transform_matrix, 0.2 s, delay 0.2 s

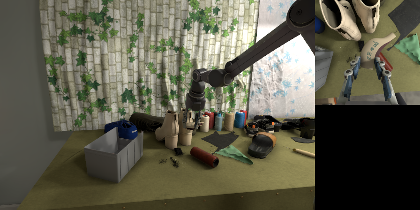R 524 -233 171, 23 -19 -95, -82 -57 -8, 39. Camera 140 513 477, 59 -77 -26, -79 -61 1
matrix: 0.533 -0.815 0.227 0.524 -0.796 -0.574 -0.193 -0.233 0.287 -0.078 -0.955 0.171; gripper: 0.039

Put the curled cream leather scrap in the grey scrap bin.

matrix: 0.522 -0.819 0.239 0.580 -0.811 -0.563 -0.157 -0.122 0.262 -0.112 -0.958 0.194; gripper: 0.034
